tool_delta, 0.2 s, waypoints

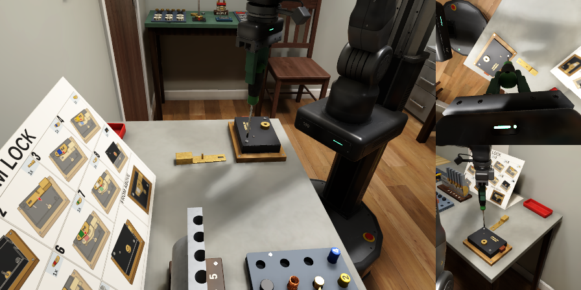R 95 256 636, -1 100 0, -63 0 -78, 31. Base. Camera 489, 2 58 81, 100 -3 0

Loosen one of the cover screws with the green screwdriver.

R501500510500500499490
